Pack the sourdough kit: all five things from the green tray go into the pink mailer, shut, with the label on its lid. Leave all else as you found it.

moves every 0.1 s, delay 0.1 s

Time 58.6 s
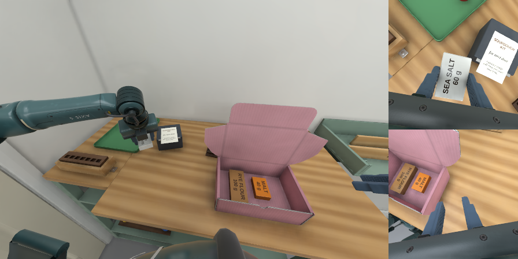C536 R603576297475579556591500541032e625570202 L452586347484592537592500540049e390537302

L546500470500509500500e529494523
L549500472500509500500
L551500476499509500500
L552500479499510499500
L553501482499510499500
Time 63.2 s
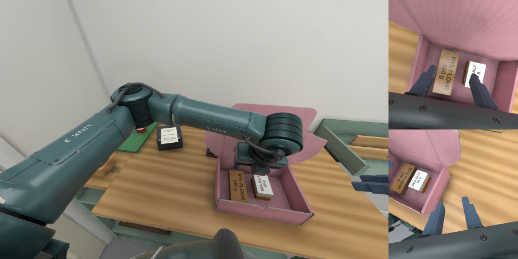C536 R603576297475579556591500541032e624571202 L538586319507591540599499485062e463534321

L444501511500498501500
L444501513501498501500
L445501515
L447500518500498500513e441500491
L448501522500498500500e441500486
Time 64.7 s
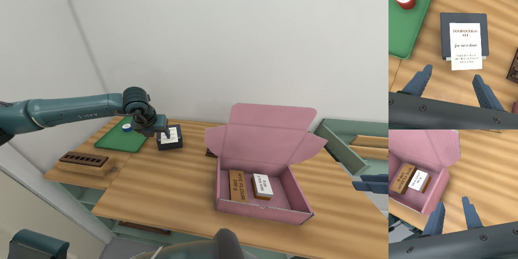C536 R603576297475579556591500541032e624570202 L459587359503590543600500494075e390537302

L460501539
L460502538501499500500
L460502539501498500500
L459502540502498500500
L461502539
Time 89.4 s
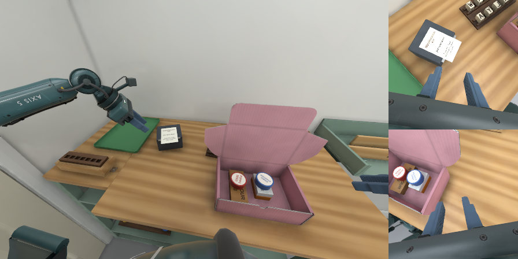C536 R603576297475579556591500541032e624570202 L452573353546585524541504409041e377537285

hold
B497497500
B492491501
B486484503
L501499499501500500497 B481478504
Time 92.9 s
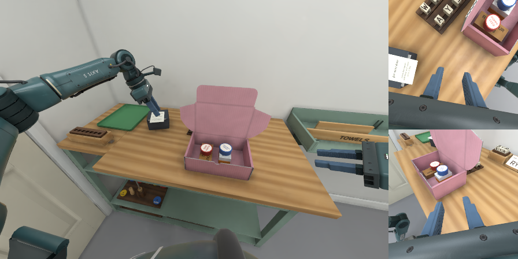C536 R589574318437550560562486577035e623579217 L460571377535593507515502401035e401532310

R491493532496490492500 L513495508500507499500
R490493533494490491500 L514495507499507499500
R489491534493491489500 L516494506499508498500
R489490537492491487500 L518493504499510497500
R491489538490491486500 L519493502500510497500
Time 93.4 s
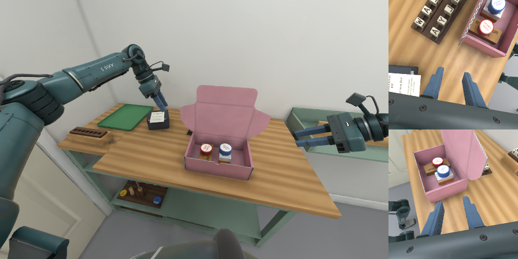C536 R584571333434561544545486588035e623571246 L467568381537593501502501400035e412531316

R491489537489491486500 L519493500500509496500
R492488536490492486500 L517493499499508496500
R493488534491493486500 L514494498499506497500
R494490529492495488500 L512495498500505497500
R496493521494497491500 L508497499500504498500
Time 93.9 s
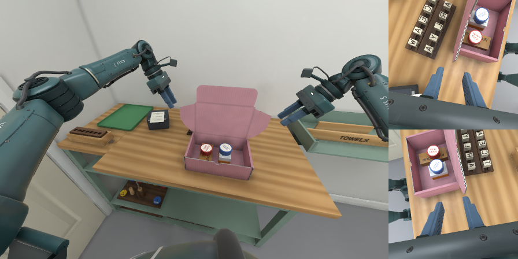C536 R579566353447582520527494596035e608553278 L476564382543590494486500401035e421530319

R498496513496498495500 L504498500
R500498506 L502499500
hold
hold
L500500500
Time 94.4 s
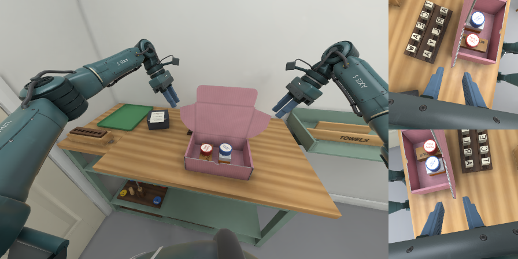C536 R577563361456589510522500598035e599544286 L479563381544589491481500402035e423530320

R498505501 L502504500500501499500
R495513502500499500500 L506512501
R493520504 L509520501500501500500
R491523504 L511524500499501500500
R490522503 L511522498
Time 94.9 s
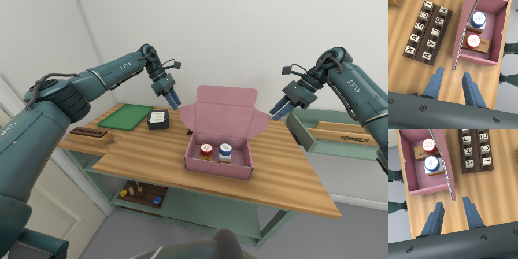C536 R576568362455589509521500598035e598546287 L481568381545589491480500402035e424532320

R491519502 L509518498
R494512501 L506512499
hold
hold
hold
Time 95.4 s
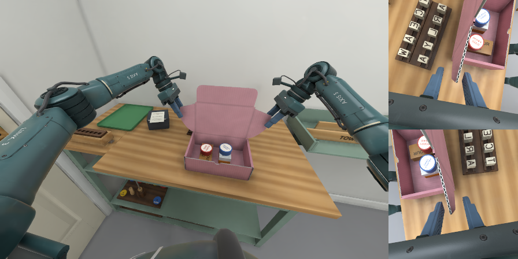C536 R572576362456589509521500598035e598551286 L485576381545589490479499402035e425536321

R500500500500499500494 L500500500500500500494
hold
R500500500500500500494 L500500500500500500494
hold
R500500500500500500494 L500500500500500500494
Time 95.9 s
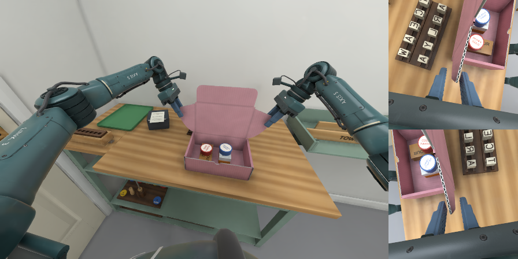C536 R572576362456589509521500598025e598551286 L485576381545589490479499402025e425536321

hold
R500500500500500500494 L500500500500500500494
hold
R500500500500500500496 L500500500500500500496
hold
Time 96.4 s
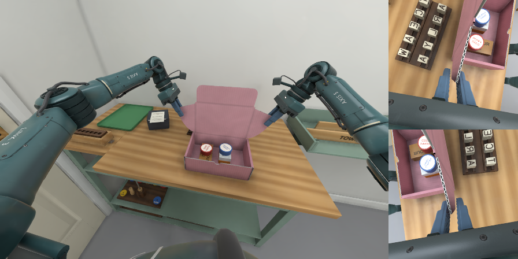C536 R572576363455589509521500598009e598551286 L485576381545589490479499402009e425536321

R500500500500500500497 L500500500500500500497
hold
R500500500500500500497 L500500500500500500497
hold
hold
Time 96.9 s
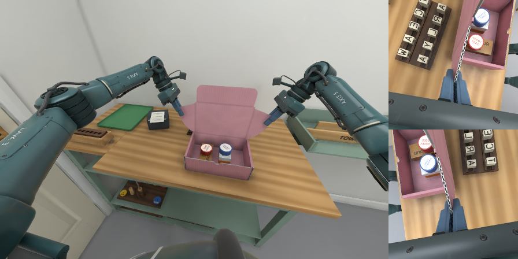C536 R572576362455589509521500598002e598551286 L485576381545589490479499402002e425536321

R500500500500500500504 L500500500500500500504
hold
hold
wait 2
R499500498501504500500 L500500498501496500500e491496497
R498500495501508500500 L499500495502492500500
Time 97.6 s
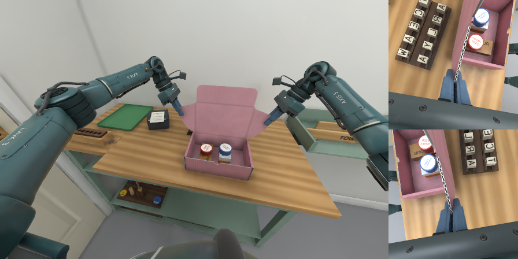C536 R572576362456589509521500598002e598551286 L485576381545589490480499402002e425536321

R496500492502513500500 L499500492502487500500
R495501491502516500500 L500500490502484500500
R494501490503517500500 L500501489502482499500
R494501489503518500500 L501501488502482499500
R493501490503518500500 L501501488502482499500
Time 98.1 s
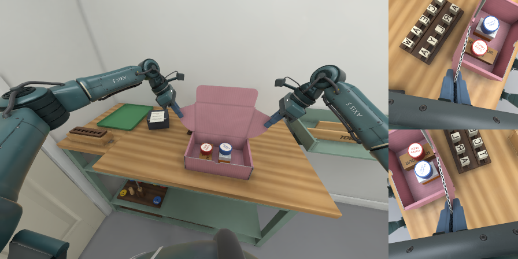C536 R571575358461589525546496589002e606557279 L485575376546588507506504400002e412534316

R492501490503518501500e509514485 L502501488502481499500
R492502490503518501500 L503502488502481499500
R492502491503518501500 L503502489502482498500
R491502492503518501500 L504502489502482498500
R491502493503518502500 L504502490501482498500
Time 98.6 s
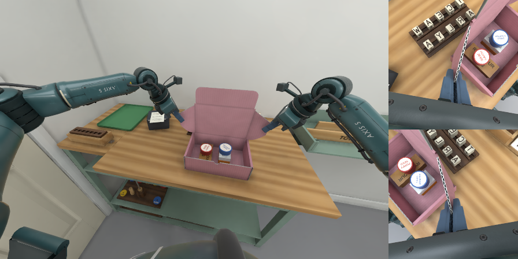C536 R567576353471586542573492568002e611564271 L486576370544586527540508409002e402533311

R491503493503518502500 L505503490501482498500
R491503493503518502500 L506503490501482497500
R491503494503518502500 L506503491501482497500
R490503495503518502500 L506503491501482497500
R490502496502518502500 L507503492500482497500
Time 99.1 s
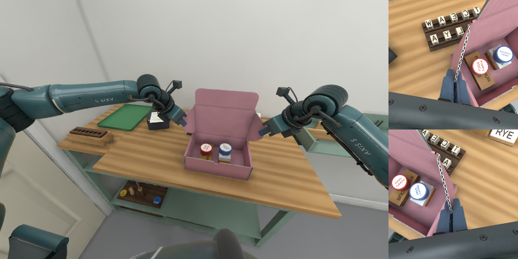C536 R563577349485582555592491539002e612568268 L488577365536582544568509427002e400531309

R490502497502518503500 L507502493500482497500
R490502498501518503500 L508502494499482497500
R490502499501518503500 L508502495499482497500
R490502499501517503500 L508502495499482497500
R490502500502517503500 L508503496499482496500e518497509
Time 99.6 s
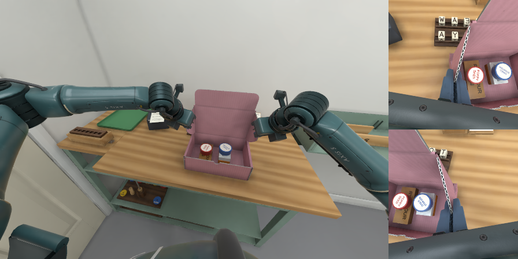C536 R559578347499580560599495509002e608571271 L492578362525580554587506451002e405530312

R490502501501518503500e490495513 L509503496499482496500e520496509
R490502501502518503500e492489513 L509503496499482496500
R490504499504516503500e495491509 L508505495502483496500
R491507497508514502500e498494504 L506508494506486495500
R495511494512507499500e507497495 L501512493510493496500
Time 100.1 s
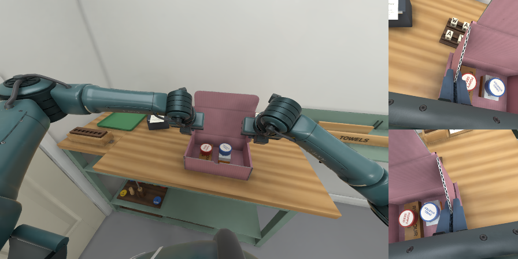C536 R554579347515577562597501476002e603569277 L496579359511577563598500482002e415529317

R498513492514500497500e516498487 L497514492514499497500
R501514491514495495500e518499483 L495515492514504499500
R502513492512494495500e517499483 L495514493513505500500
R501510494509495496500e515492488 L495511495510505500500
R501508495505497497500e511485495 L496508496506504501500
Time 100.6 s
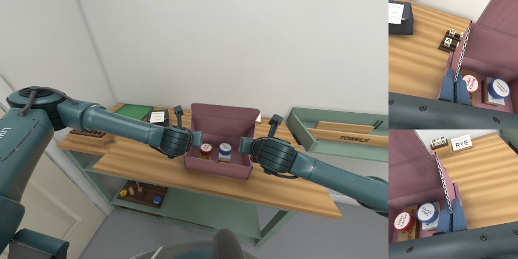C536 R553585343518556581597501477002e610567271 L495585355515555582598499482002e414535318

R501504497502498499500e507487498
hold
L500501500499500500500
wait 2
R500502500499500500520
hold
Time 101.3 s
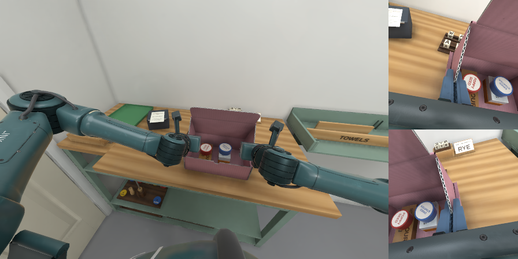C536 R553586342518552584598500480002e613563269 L495586354517552584598501479002e413537317

hold
hold
hold
hold
R500499498
R498501488e502493500
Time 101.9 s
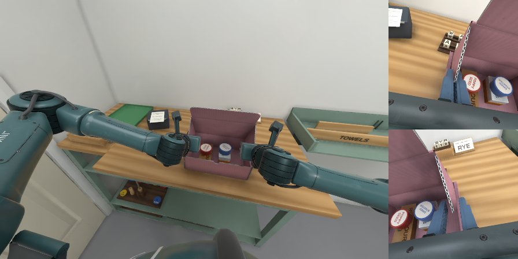C536 R553586342518553583598500480022e613563269 L495586354517552584598501479002e413537317

R499501478499499500500e507485497
R513494477497495499500e522478480
R528486482495490498540e534473460
R533480493494486497540
R530477503493483497540
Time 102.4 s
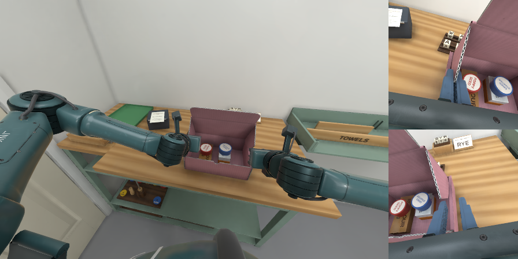C536 R558584333512555582599498487025e621555261 L495586354517552584598501479002e413537317

R522475512492482497540
R513476517492482497539
R506477521493482497500
R504477522493482497500
R503478521492482496500
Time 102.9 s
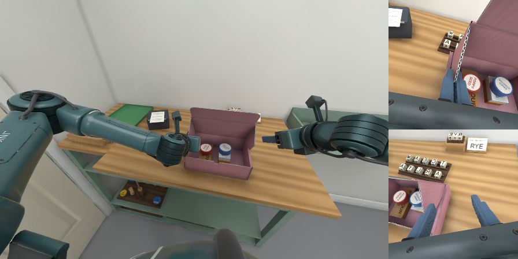C536 R568571339490566575598492519070e629543248 L495586354517552584598501479002e413537317

R502477521492482496500
R501478521493482497500
R500479520493482497500
R496481519493482496500
R491483518493482496500
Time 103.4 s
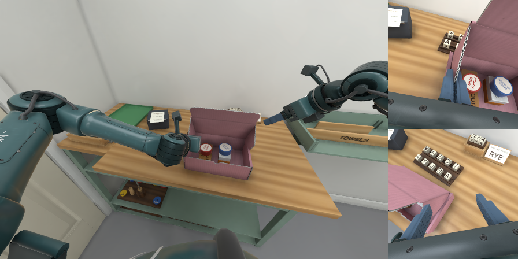C536 R570559350473576559586492550082e624537258 L494586354517552584598501479002e413537317

R486486516492482497500
R482488514493482497500
R476491512493482496500
R470495511493482496500
R462499509493483496500
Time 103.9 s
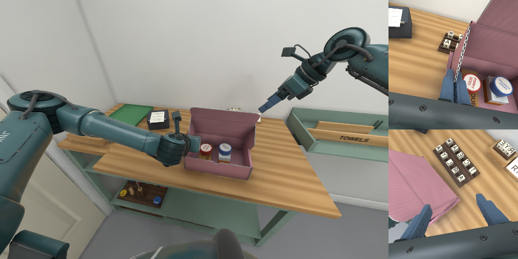C536 R561552358462585536564496577082e611532275 L494586354517552584598501479002e413537317

R457502508493483497500
R455502507493483497500
R455502506493483497500
R457503504493483496500
R461505501493485497500
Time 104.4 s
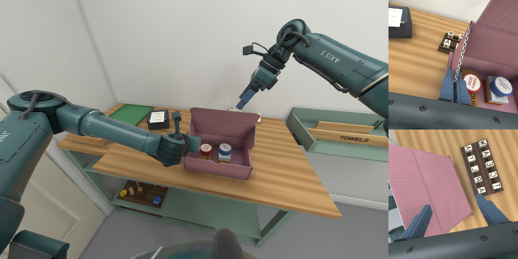C536 R539552363459591511536505593082e588527291 L495586354517552584598501479002e413537317

R473511490492491499500
R485517480491496501500
R493521477489499502500
R496522481488500503500
R497521486489500502500
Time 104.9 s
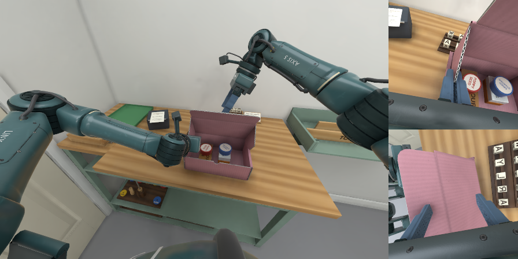C536 R526558357459591490521520596081e576529296 L494586354518552584598500479002e413537317

R498521489491500501500
R498519493494500501500
R499519496496500501500
R499518498500500500500
R499517499503500499494
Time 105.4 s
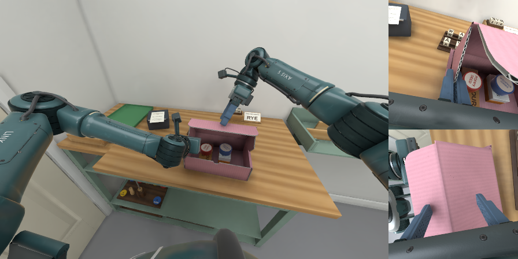C536 R525567352456586476520536591082e576535297 L495587354518553583598500479002e413537317

R500515500505500498500
R500514501506500498488
R501513502507500498500
R501511503508500498490
R501509504508501498500
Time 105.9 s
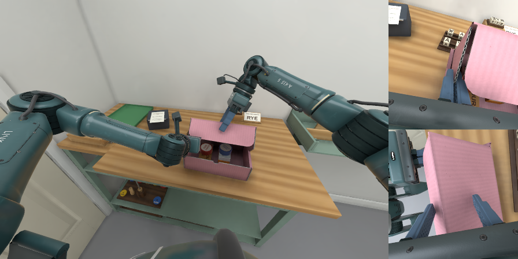C536 R525572351457588480520530593070e580538295 L495587354518553583598500479002e413537317

R501508504507501498500
hold
R501504503503500499500
hold
R501502502501501500492
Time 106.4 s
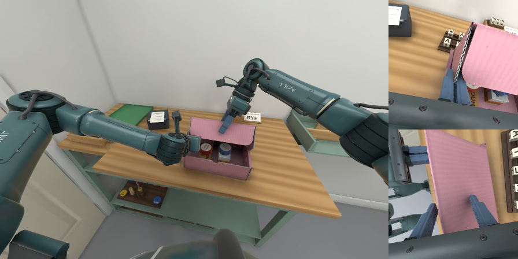C536 R525574352459591488520521596060e583539294 L495587354518554583598500479002e413537317

R501502502501501500500
hold
hold
hold
hold
L500499500501500500518
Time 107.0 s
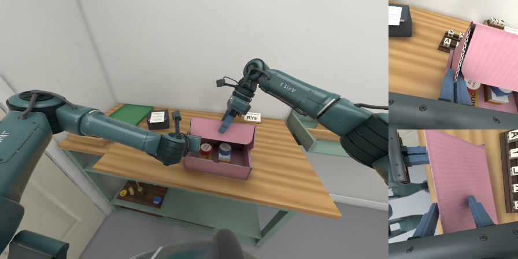C536 R525574352459591489521521596053e584539294 L494587354517553583598500479002e413537317

hold
hold
R501502500
hold
hold
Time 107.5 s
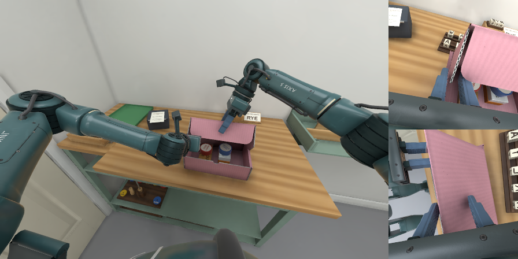C536 R525574353459591490521520596053e584539294 L495586354518553583598500479020e413537317

L498502493
L495503482
R501503499502501499500 L486501480500499496500
R500506497506502498500e512499496 L473497488499497490500
R500510494510502497500e520500492 L466493499499496485500
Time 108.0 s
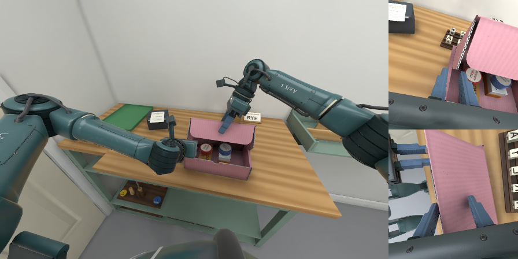C536 R525575352460591492522518596053e584539294 L490586348519552583598496480020e410538316

R499513492513501496500 L466490507499495483500
R499515491515501496500 L472491510498494483500
R499516491515501497500 L480493510498494484500
R499516492514500497500 L487494508498495486528
R500514494511500497500 L491495506498496489500e483534480
